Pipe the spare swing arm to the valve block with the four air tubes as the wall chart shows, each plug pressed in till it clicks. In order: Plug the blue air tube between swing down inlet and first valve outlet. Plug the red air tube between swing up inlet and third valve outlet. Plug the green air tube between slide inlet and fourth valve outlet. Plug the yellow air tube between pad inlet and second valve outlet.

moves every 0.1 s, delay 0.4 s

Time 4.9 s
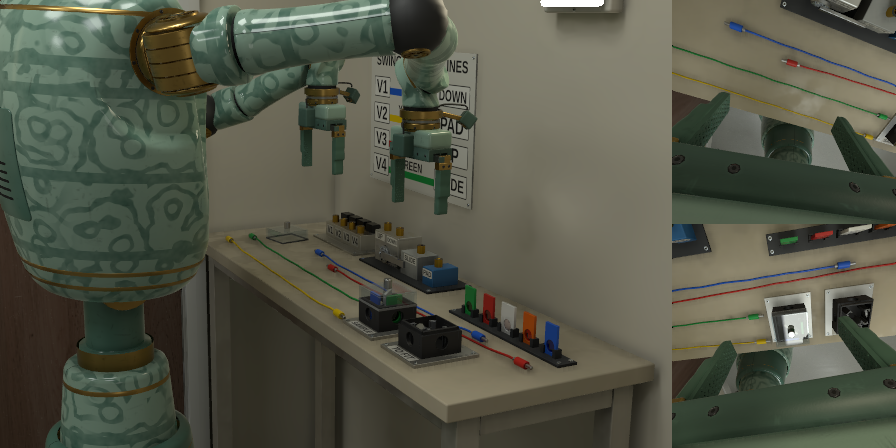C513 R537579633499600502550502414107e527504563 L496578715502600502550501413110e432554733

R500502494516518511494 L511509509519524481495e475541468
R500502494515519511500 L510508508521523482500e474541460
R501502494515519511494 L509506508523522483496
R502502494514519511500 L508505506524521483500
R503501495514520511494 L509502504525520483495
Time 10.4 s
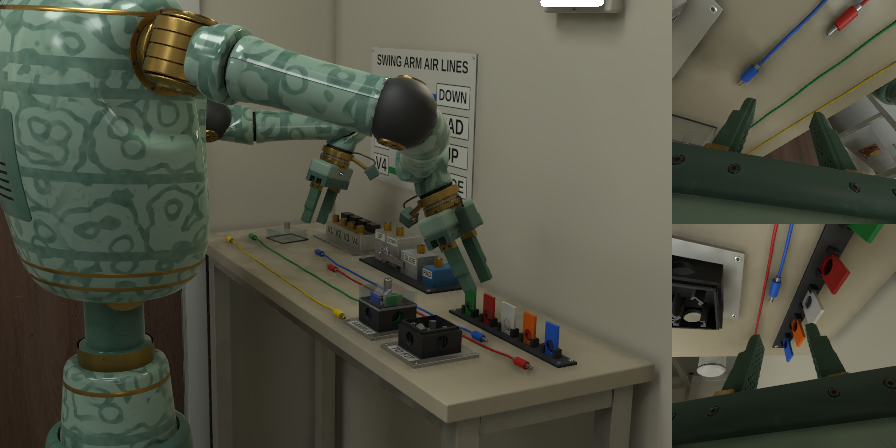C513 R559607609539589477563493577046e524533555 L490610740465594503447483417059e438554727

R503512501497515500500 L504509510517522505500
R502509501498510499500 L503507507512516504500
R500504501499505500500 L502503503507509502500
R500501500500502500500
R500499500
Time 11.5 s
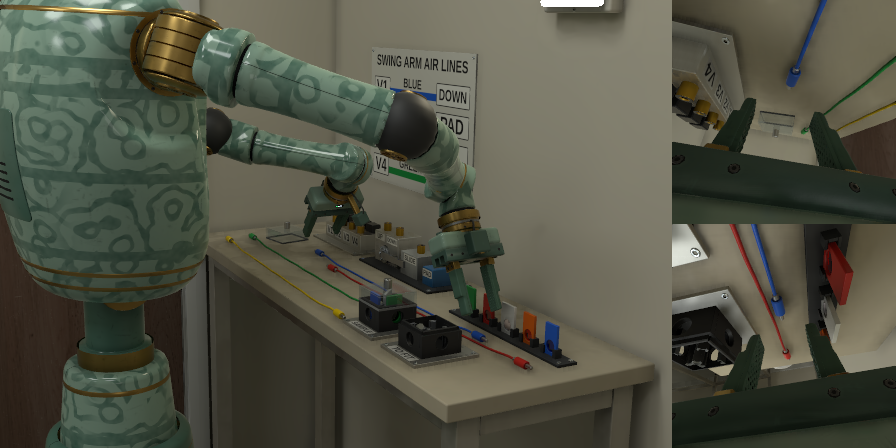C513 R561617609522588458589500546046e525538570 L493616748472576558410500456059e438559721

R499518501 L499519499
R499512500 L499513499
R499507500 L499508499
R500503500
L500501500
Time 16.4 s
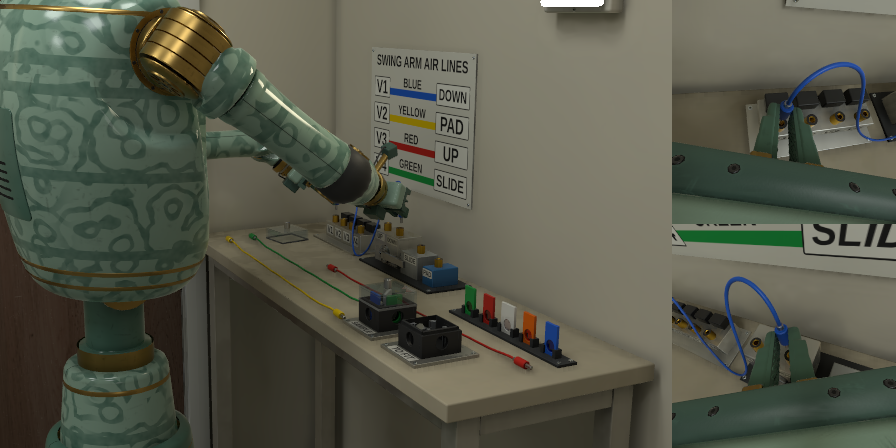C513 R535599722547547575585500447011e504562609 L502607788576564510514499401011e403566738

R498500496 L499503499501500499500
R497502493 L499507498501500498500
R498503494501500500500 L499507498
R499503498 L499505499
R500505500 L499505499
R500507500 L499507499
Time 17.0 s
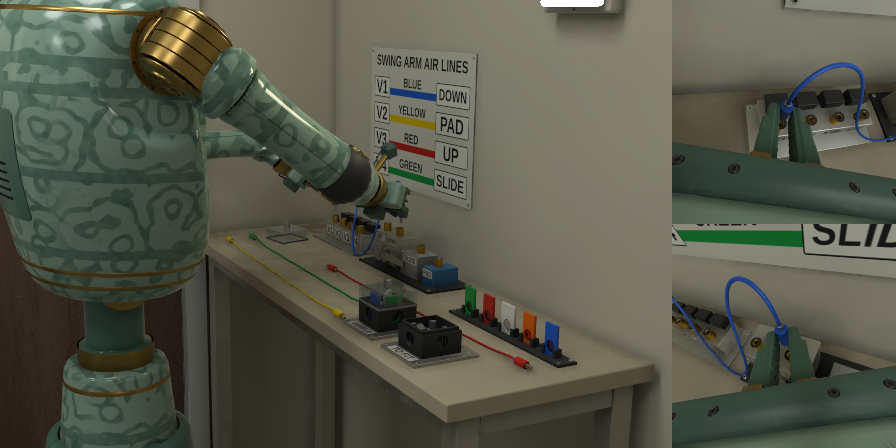C513 R535599721547547575585500447011e504563608 L502608788576564511514500401011e402567738

R499509499 L500509500
R499511499 L500511500
R500513500 L500513500
R500514500 L500514500
L500514500
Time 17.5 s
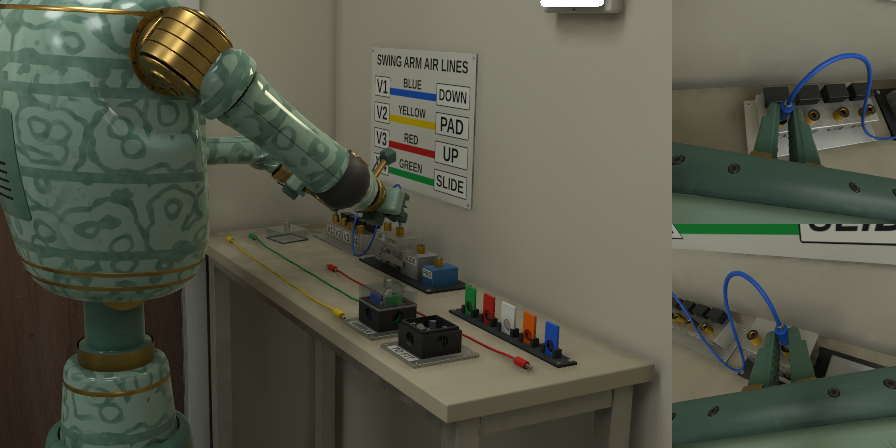C513 R535602721547546575585500447011e503564608 L501611787577563511514500401011e403567737

L500511500
R500504500 L500504500
R500499500 L500500500
R500498500 L500499500
hold
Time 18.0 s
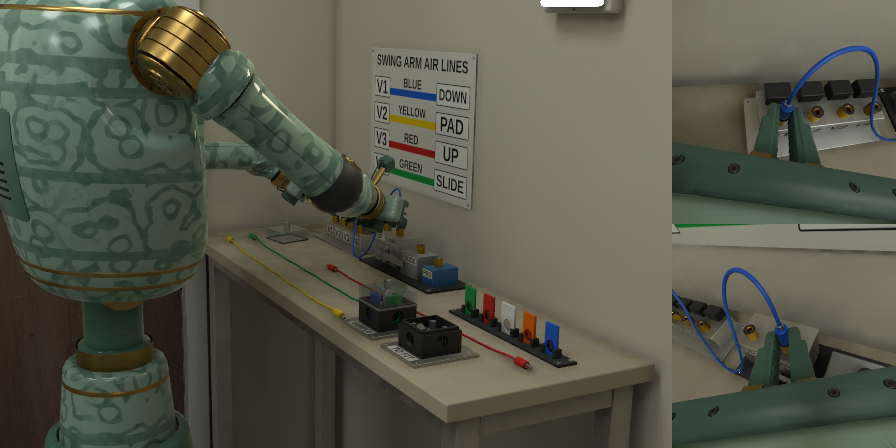C513 R534604720547544576585500447011e502565608 L501613787578561511514500401011e404568736

hold
R499498500500500500513 L500498500500500500513
hold
hold
L499500499
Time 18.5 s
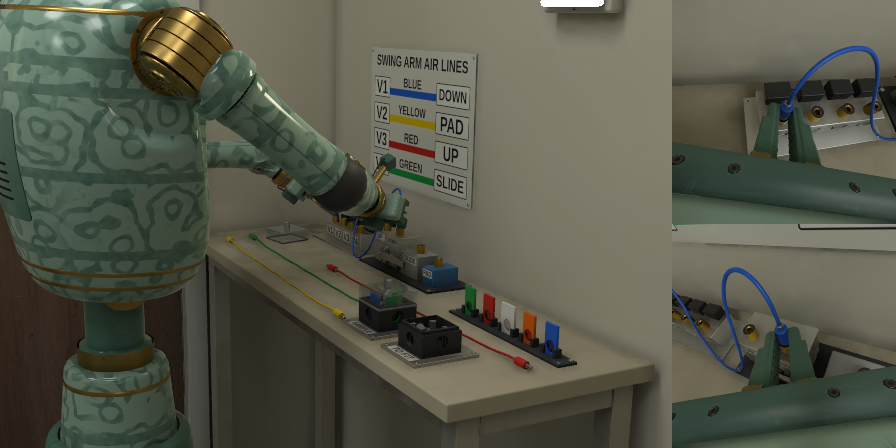C513 R535604720547547575585500447011e503565608 L501613787577563511514500401011e403568736

R497497494 L493497498
R491490485 L481491497
R487483474496498500500e516498473 L470483494502502503500
R486477466489495500500e526486471 L464476490505507510500
R493480458484492500500e530476468 L470478484507510515500
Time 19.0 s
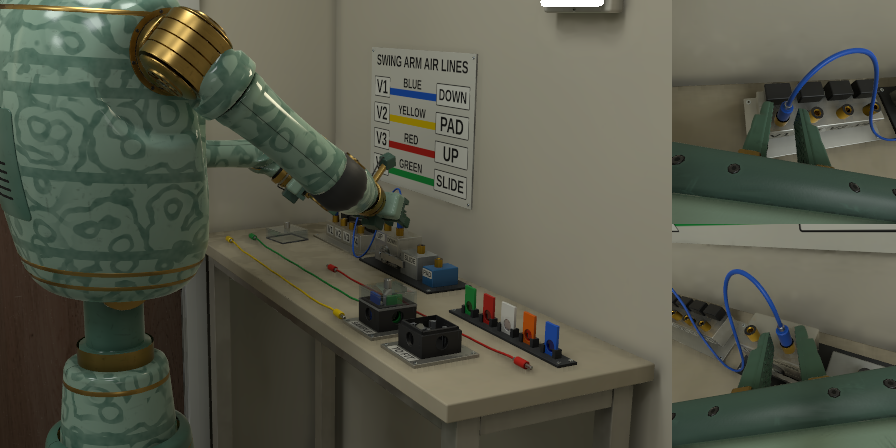C513 R534604721547547575585500447024e503565608 L501613787577563510514500401024e403568736

R504488450481491501500e530471464 L484487477508511517500
R513496445481491501500e527468462 L496494471508511517500
R517500443481490502500e523468462 L501497469509512517500
R519500443480490502500e519468464 L503498470509512517500
R519501443480491501500e515470467 L504500470509511518500
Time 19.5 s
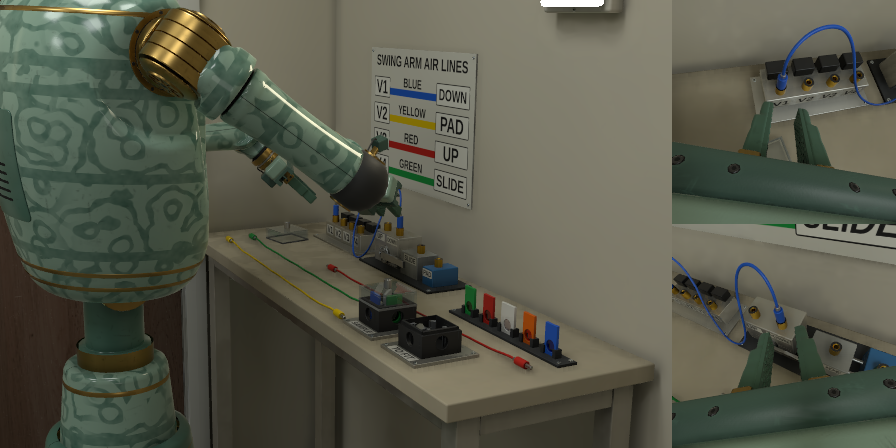C513 R529595704541559570589492455024e515558590 L487604782568573509504509400024e386563742

R519502444480491501500 L505500470509511518500
R520502443480490501500 L506501469509511518500
R520502442480490502503 L507501468509511518503
R520503443480491502500 L507501469509512518500
R520504442480491501506 L507501469509512518503
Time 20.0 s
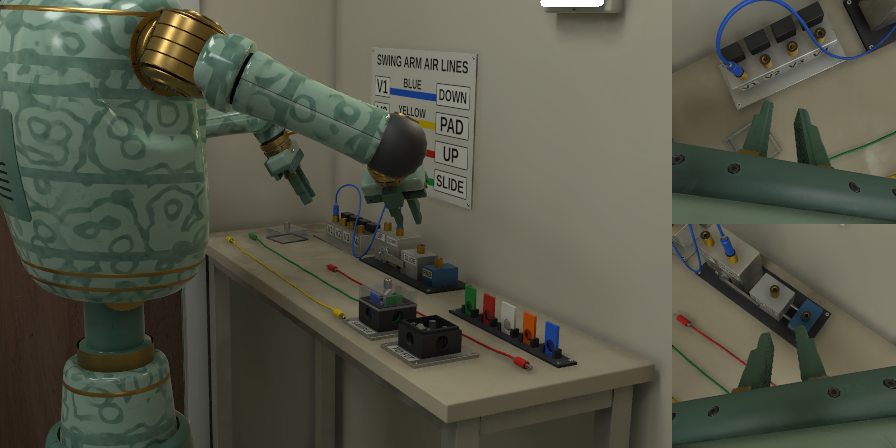C513 R538595674530580552595481475024e524542571 L488603766544589511479522405024e395561744

R520504442480490501500 L507502469509511518500
R520505442480490501500 L507503469509511518500
R521506442479490501500 L507503468509511518500
R521507443479490501504 L507504469509511518504
R521507442479491501500 L507504469509512517500
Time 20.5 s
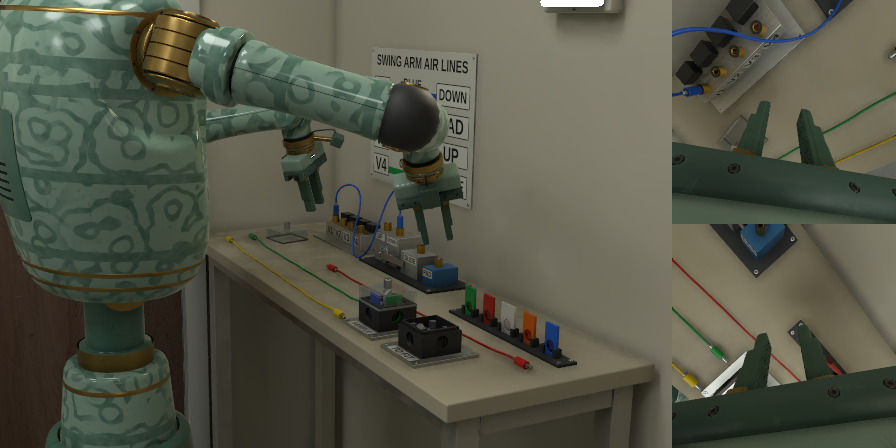C513 R549597644522594525598478500030e525533558 L492604750517596521452526416030e413560740

R520509442480491501500 L507505469509512517500
R519511442480491501500 L506507469509511518500
R519515444480490501500e498500495 L507509470509511518500
R519520447480490500500e500503501 L507512471509511517500
R517524453481491500500 L506516474508510515500
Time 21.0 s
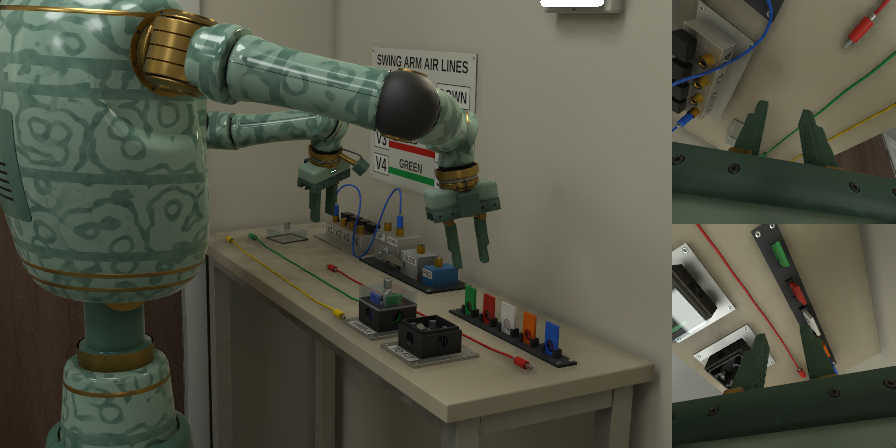C513 R560600614518598493596484524034e523530551 L496606733491593536428519433034e432559729

R514528458484493500500 L504520478507509513500
R510527468489495500500 L503520484505506509500
R506523481 L502519490
R503515492 L501514495
R501507497
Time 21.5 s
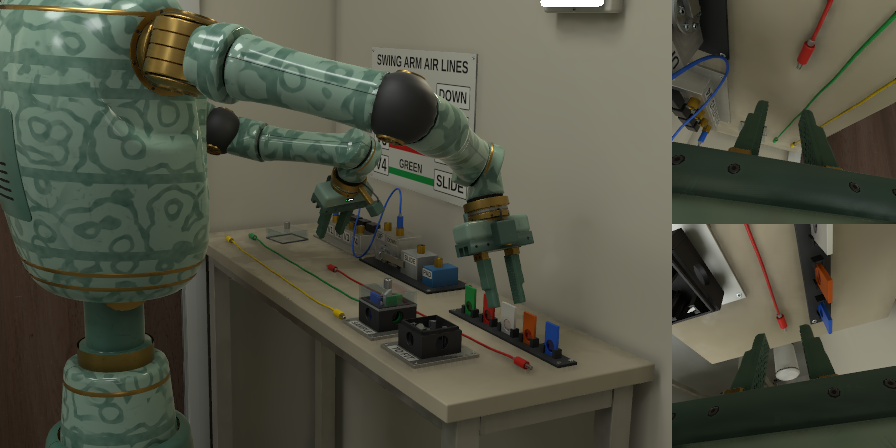C513 R569611588520591464590497543034e522533551 L499613719472580553413503450034e447558709

hold
hold
hold
hold
L499500500
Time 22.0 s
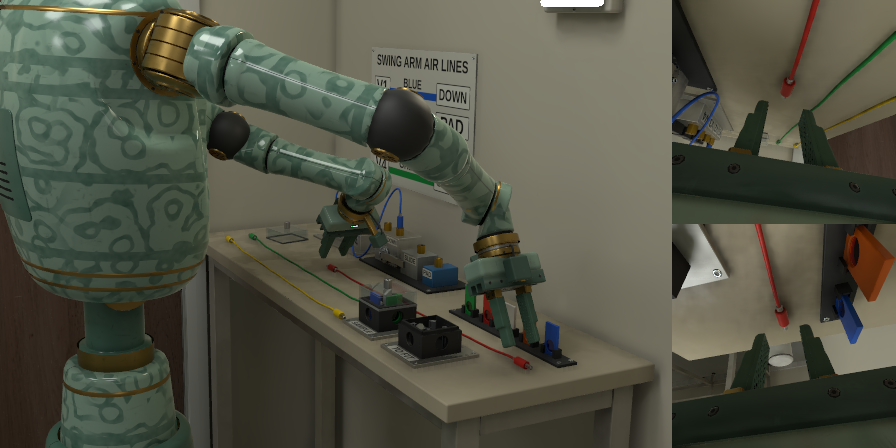C513 R572620581522589459589500546034e522536552 L500620715470577557412500453034e449559702

L499501500
hold
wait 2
R500509500499501500496 L500509501500500500496
R501518499 L500518501501500500500
R501518499 L500517501
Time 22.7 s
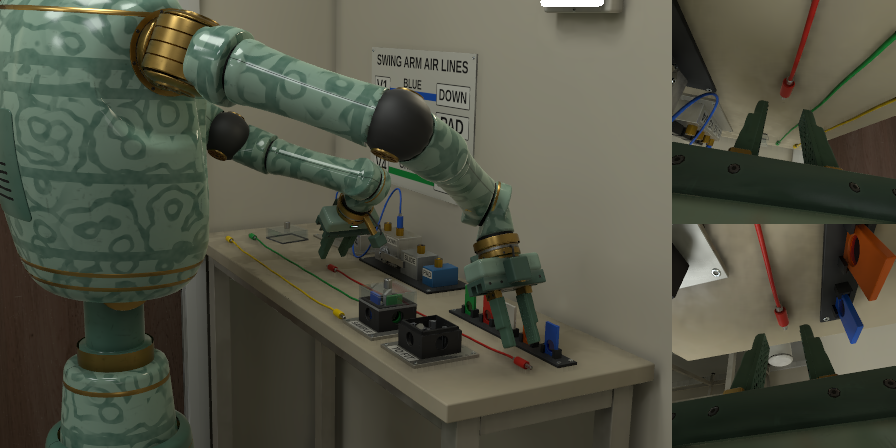C513 R572620580522588459589500546034e522536552 L500620715470577556412500453034e449559703

R500511500 L501510500
R499505500 L500505500
hold
hold
R500499500500501500470 L500499500500500500470
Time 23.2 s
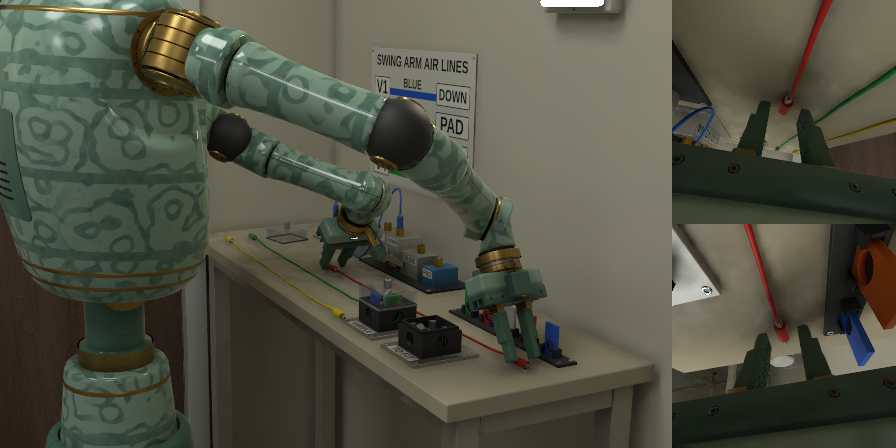C513 R572627580521588458589500545030e522540555 L500626716470576557412500453030e450559698

hold
R499499500500500500500
hold
hold
R500500500
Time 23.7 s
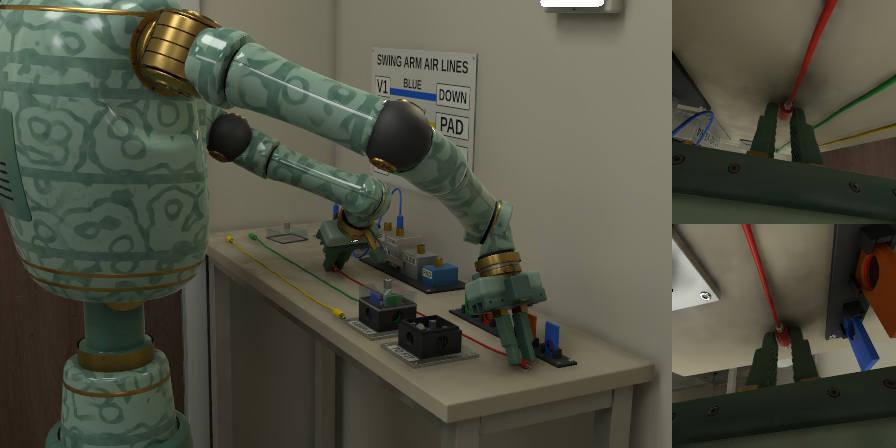C513 R572627580521588458590500544011e521540555 L500627715470576557412500453011e451559698

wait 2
R499486502501500500500 L499487500499500499500
R497472505503501500500 L500474500498499498500
R495459511508505499500 L500464501496495493500
R492454518514508498500 L500460502493492488500
R490453525517510498500 L500461504491491486500e487490540
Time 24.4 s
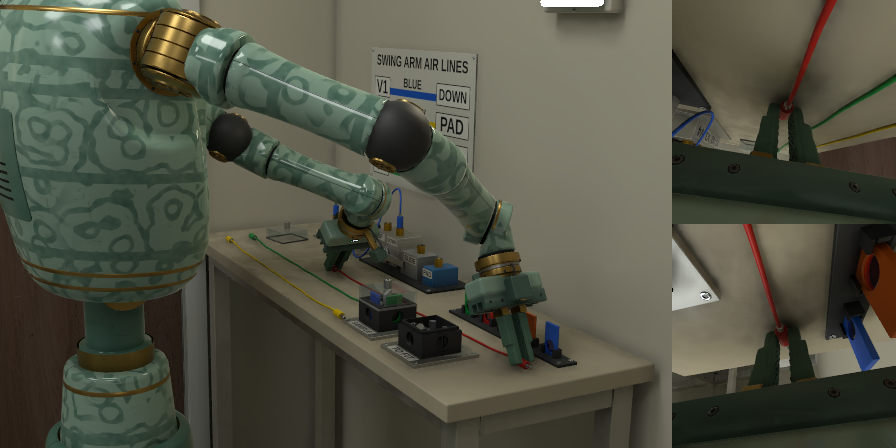C513 R572625580521588458589500545011e522539554 L500625715470577557412500453011e450559700

R487456530517510499500 L499466506491491487500e490480541
R485462537516509499500 L499473509492491488500e489479537
R482470544515508499500 L499479512492492488500e485487531
R480478549515508499500 L498483514491492488500
R479482552515508499500 L497486516491492487500
